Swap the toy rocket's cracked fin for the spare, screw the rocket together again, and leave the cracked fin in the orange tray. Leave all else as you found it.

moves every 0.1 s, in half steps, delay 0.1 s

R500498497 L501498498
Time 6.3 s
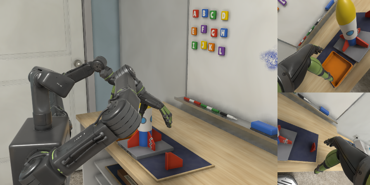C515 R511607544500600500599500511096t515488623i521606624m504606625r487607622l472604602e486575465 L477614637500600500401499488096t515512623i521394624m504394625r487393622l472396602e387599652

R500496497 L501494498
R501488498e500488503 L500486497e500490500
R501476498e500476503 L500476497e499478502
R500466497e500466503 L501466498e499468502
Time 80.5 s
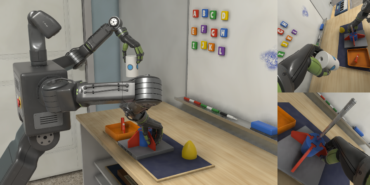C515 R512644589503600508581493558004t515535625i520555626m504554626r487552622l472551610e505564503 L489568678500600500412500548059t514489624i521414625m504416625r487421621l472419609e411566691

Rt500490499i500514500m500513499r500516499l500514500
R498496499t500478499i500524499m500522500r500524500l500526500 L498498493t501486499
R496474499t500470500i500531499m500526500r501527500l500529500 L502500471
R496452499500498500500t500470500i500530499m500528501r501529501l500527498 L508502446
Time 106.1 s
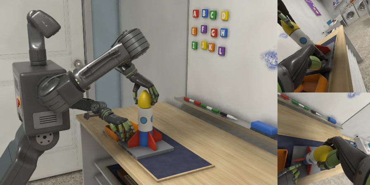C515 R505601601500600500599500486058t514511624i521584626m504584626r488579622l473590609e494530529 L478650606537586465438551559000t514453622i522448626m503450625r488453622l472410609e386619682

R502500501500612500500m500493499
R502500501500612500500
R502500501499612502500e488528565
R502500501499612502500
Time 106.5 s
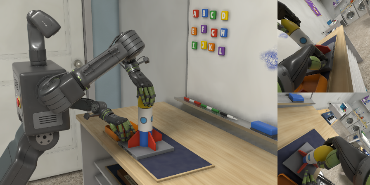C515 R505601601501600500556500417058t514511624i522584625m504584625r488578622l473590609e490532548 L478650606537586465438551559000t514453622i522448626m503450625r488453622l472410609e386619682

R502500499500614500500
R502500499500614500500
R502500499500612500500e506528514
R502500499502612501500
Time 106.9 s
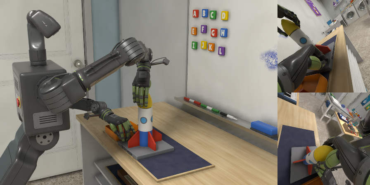C515 R506601601501600499476499403058t514512624i522585625m504585626r488578622l473590609e490540557 L478650606537586465438551559000t514453622i522448626m503450625r488453622l472410609e386619682

R503500497502612501500
R503500497502612501500
R503500497502614501500
R501500496502614501500e534500416
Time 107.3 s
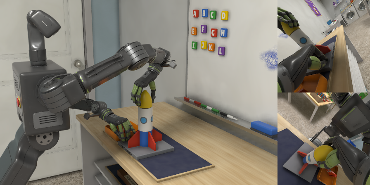C515 R506601600501600499412500452058t515512625i522585625m504585626r488578622l473590609e494543552 L478650606537586465438551559000t514453622i522448626m503450625r488453622l472410609e386619682

R501498496502610501500
R499498498502604501500
R496498499502578501500
R498498499504538501500
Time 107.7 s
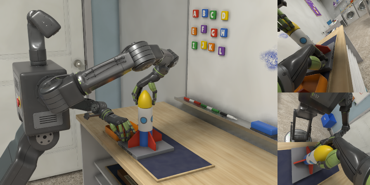C515 R506601600501600499404501527058t515511625i522584625m504584625r488578622l473590609e499541534 L478650606537586465438551559000t514453622i522448626m503450625r488453622l472410609e386619682

hold
R499498502502502501500
hold
hold
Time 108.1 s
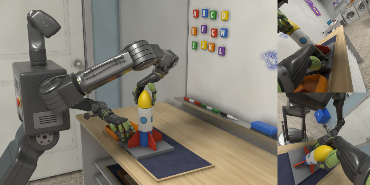C515 R505601600500600500407500536058t516511625i522584625m504584625r488578622l473590609e500539529 L478650606537586465438551559000t514453622i522448626m503450625r488453622l472410609e386619682

Rt500507500i499496500m500497500
R501498498500494500500t499500500i499500500m500501500
R502498499500472500500t500498500i500502500m500502500r500502500l500502499
R502500499502444501500t500496500i501504500m500504500r500505500l500504498
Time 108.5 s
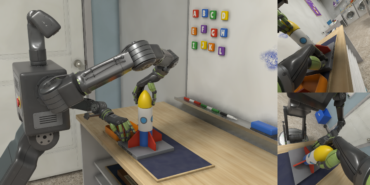C515 R506601600500600500405501532060t516510625i521585625m504585626r488578622l473590609e500539530 L478650606537586465438551560000t514453622i522448626m503450625r488453622l472410609e386619682

R504500499502416501500t499492500i500507500m500507500r500513500l500506498
R504500499500398500500i500506500m500507500l499504498
R500500500498390499500i499503500m500504500l499502499
R498498499500388500500i499500500m501500500e472504577
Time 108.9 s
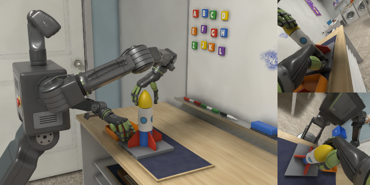C515 R506601600500600501405500468074t515503625i522592625m504592626r488590622l473592608e499545544 L478650606537586465438551559000t514453622i522448626m503450625r488453622l472410609e386619682

R498498501500388500500e462480562
R498498499500388500500i500499500m500499500e461466545
R496500499500388500500
R496500499500388500500
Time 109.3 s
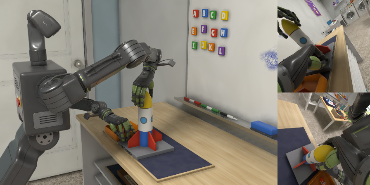C515 R506601601500600500460500408074t515502625i521592625m504592626r488591622l473590609e492542556 L478650606537586465438551559000t514453622i522448626m503450625r488453622l472410609e386619682

R498498499500388500500
R499498498500388500500e492460470
R497498497502388501500
R497496497502388501500
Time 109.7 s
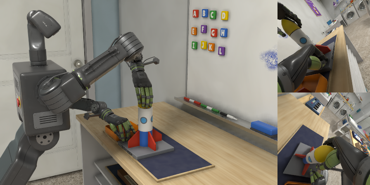C515 R506601601500600500542500409074t515502625i521592625m504591626r488591622l473590609e489535554 L478650606537586465438551559000t514453622i522448626m503450625r488453622l472410609e386619682

R497496497502390501500
R497498497502390501500e515480423
R497500495500388500500
R496498493500390500500
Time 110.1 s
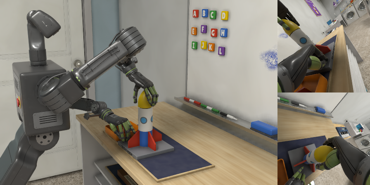C515 R505601601500600500596500471074t515502625i521592625m504591626r488591622l473590609e492529539 L478650606537586465438551559000t514453622i522448626m503450625r488453622l472410609e386619682

R498498493502390501500
R500498494502390501500e521530389
R500500494502396501500
R500500494500402500500
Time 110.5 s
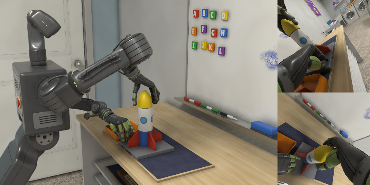C515 R504601600500600500586500551074t515502625i521592625m504591626r488591622l473590609e497532517 L478650606537586465438551559000t514453622i522448626m503450625r488453622l472410609e386619682

R503500497500408500500
R504498499502416501500
R504498501502432501500
R504500501502464501500
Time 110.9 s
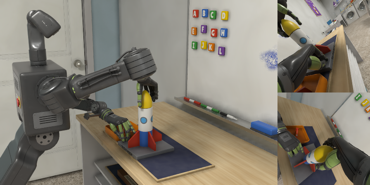C515 R505601600500600500537500593074t515502625i521592625m504591626r488591622l473590609e499542502 L478650606537586465438551559000t514453622i522448626m503450625r488453622l472410609e386619682

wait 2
R499498498
hold
Rt500502499i500495500m500497499r500497500l499498500
Rt500503499i500494500m500495499r500495500l499496500
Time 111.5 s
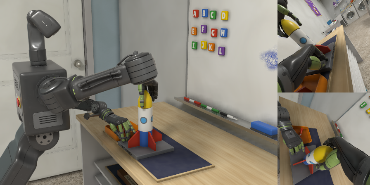C515 R505601600500600500528500596074t515502625i521592625m504591626r488591622l473590609e500545501 L478650606537586465438551559000t514453622i522448626m503450625r488453622l472410609e386619682

Rt500504500i500494500m500495500l500497500
Rt500506500i500494500m500495500r500495500l500500499
R498500499498502499500t500506500i500494500m500495500r500495500l499503498e497490503
R499500498498524499500t500505500i500499500m500495500r500495500l499503498e493476508
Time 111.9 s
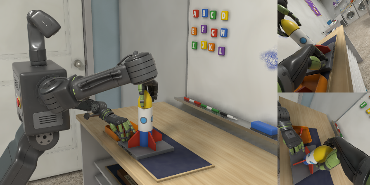C515 R505601600500600500528500596064t515506624i521585625m504586625r488586622l474582611e500545501 L478650606537586465438551559000t514453622i522448626m503450625r488453622l472410609e386619682

R497498497500550500500t500501500m500495500r500495500l499508498
R497500497500572500500t500505500i499497500m500499500r500496500e493470529
R497500497500586500500t501510500i499493500m500498500
R496500499500596500500t501515499i499490500m500496499
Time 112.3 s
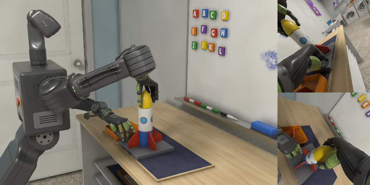C515 R505601600500600500557500582060t515509624i521585625m504584625r488580622l473588610e499540505 L478650606537586465438551559000t514453622i522448626m503450625r488453622l472410609e386619682

R498500499498606499500m500494499
R499500502498610499500i500489500m500493499r500499500e479458611
R499500502498612499500
R499500502498612499500t500513499
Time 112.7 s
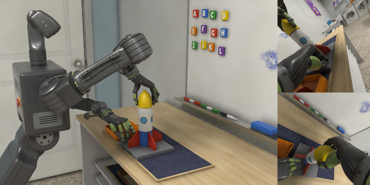C515 R505601600500600500598500520058t515512624i521585625m504584625r488579622l473590609e496531523 L478650606537586465438551559000t514453622i522448626m503450625r488453622l472410609e386619682

R500500500498612501500
R502500501499612502500
R502500501500614500500e482518578
R500500500498612499500
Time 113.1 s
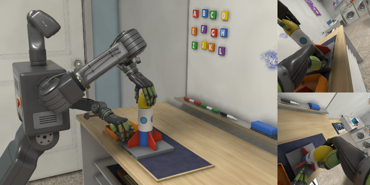C515 R505601601500600500580500440058t514511624i522584626m504584625r488578622l473590609e492531544 L478650606537586465438551559000t514453622i522448626m503450625r488453622l472410609e386619682

R502500501500612500500t503514499
R502500499500612500500
R502500499500612500500
R502502499502612501500e508530515
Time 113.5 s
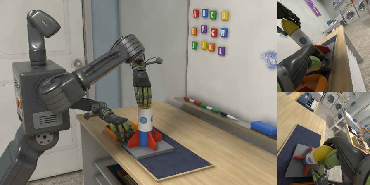C515 R506601601501600500509499400058t514512624i522585626m503585625r488578622l473590609e490538555 L478650606537586465438551559000t514453622i522448626m503450625r488453622l472410609e386619682

R503502497502612501500
R503500497502612501500
R503500497502612501500
R503502497500612500500
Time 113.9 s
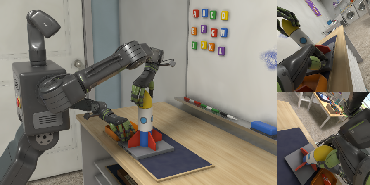C515 R506601600501600500432500426058t515512624i522585626m503585625r488578622l473590609e493543555 L478650606537586465438551559000t514453622i522448626m503450625r488453622l472410609e386619682

R503502497500612500500e532502418
R501500496502610501500
R499500498502604499500
R497500497502582501500
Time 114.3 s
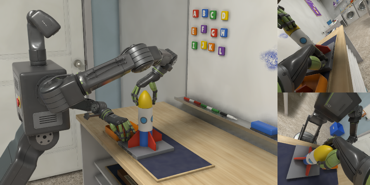C515 R506601600500600499400500499058t515512624i522585626m504584625r488578622l473590609e499543539 L478650606537586465438551559000t514453622i522448626m503450625r488453622l472410609e386619682

R498500499504542501500
hold
hold
Rt501512499i499493499m501496500
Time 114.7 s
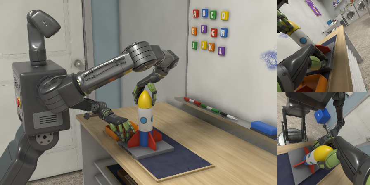C515 R505601600500600500407500536058t516511625i522584626m504584625r488578622l473590609e500540529 L478650606537586465438551559000t514453622i522448626m503450625r488453622l472410609e386619682

R501500498500494500500t500504500i499497500m500499500
R501500498500472500500t500499500i500501500m500501500r500501500l500501500
R502500499500444500500t499497500i500503500m500503500r500503500l500503499
R504500499500416500500t499495500i501504500m500505500r500506500l500505498
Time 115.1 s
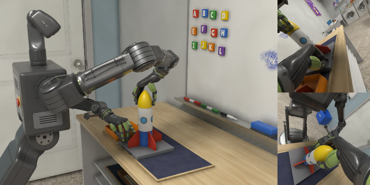C515 R506601600500600500404500527059t516510625i521585626m503585625r488578622l473590609e500541531 L478650606537586465438551559000t514453622i522448626m503450625r488453622l472410609e386619682

R504500499500398500500t499491500i500507500m500507500r500513500
R500498500500390500500t499494500i500506500m500507500l500501500
R498498499502388501500m501503500e472502571
R498498501502388501500i499499500m501500500e460476561
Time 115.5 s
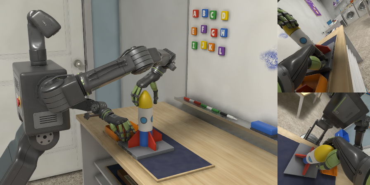C515 R506601600500600500409500458074t515503625i522593626m503592625r488590622l473593608e498546548 L478650606537586465438551559000t514453622i522448626m503450625r488453622l472410609e386619682

R498498501500388500500m500498500
R498498499500388500500e472466523
R498498499500388500500i500499500
R496498499501388498500
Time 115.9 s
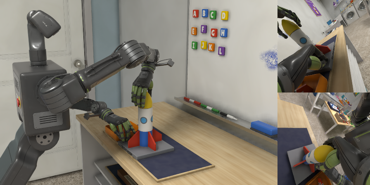C515 R506601601500600500470500404074t515502625i521592626m504592625r488592622l473593608e491541557 L478650606537586465438551559000t514453622i522448626m503450625r488453622l472410609e386619682

R496498499502388501500
R497498497502388501500e499462456
R497498497502390501500
R497498497500390500500
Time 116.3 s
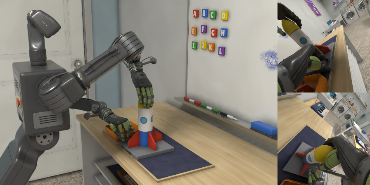C515 R505601601500600500552500415074t515502625i521591626m504592625r488592622l473593608e490533551 L478650606537586465438551559000t514453622i522448626m503450625r488453622l472410609e386619682

R497498495500390500500
R497498495500390500500e519490410
R497498495502390501500
R497498495502388501500
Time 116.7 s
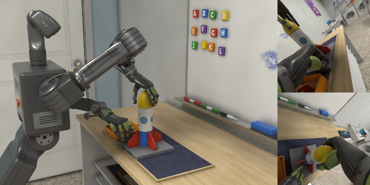C515 R505601601500600500598500481074t515502625i521591626m504592625r488592622l473593608e493529534 L478650606537586465438551559000t514453622i522448626m503450625r488453622l472410609e386619682

R498500493500390500500e523530390
R500500492500396500500
R502498494502400501500
R503500497501408502500
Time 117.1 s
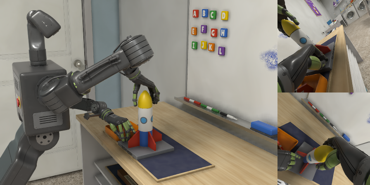C515 R504601600500600499581500559074t515502625i521591626m504592625r488592622l473593608e498535512 L478650606537586465438551559000t514453622i522448626m503450625r488453622l472410609e386619682

R504500499499418502500
R504500501502434501500e508532475
R502498501502464501500
hold
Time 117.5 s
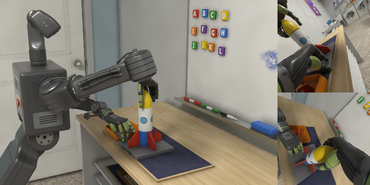C515 R505601600500600500532500595074t515502625i521591626m504591625r488592622l473593608e500544501 L478650606537586465438551559000t514453622i522448626m503450625r488453622l472410609e386619682

hold
Rt500503500i500497500m500497500r500497500l500495501
Rt500504500i500496500m500495500r500495500l500492501
Rt500504500i500496500l500492501
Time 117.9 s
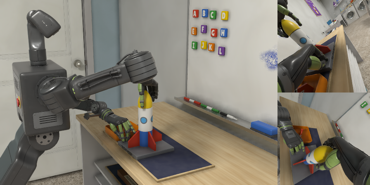C515 R505601600500600500528500596071t515503625i521590626m504590625r488591622l473590609e500544501 L478650606537586465438551559000t514453622i522448626m503450625r488453622l472410609e386619682

R500500500500506500500t500504500i500496500m500495500r500495500l500494500
R499500498500530500500t500504500i500496500m500495500r500495500l500494500
R497498497500556500500t500504500i500496500m500495500r500495500l500495500
R497498497498576499500t500504500i500501500m501500500r500495500l500494500e493468536
